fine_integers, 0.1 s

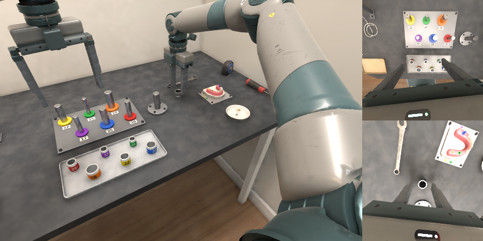R 710 -520 50, 0 0 -100, -100 0 0, 60. L 642 -120 222, 0 0 -100, 0 -100 0, 128. Camera 122 -56 498, 59 -48 -64, -63 -78 0
71001,-51972,4990,-22176,22236,26,6004,64197,-12022,22171,-31396,-28,24,12800

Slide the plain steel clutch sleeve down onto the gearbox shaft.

70965,-51962,3287,-22164,22234,16,6004,64209,-12021,22160,-31406,-26,12,12800
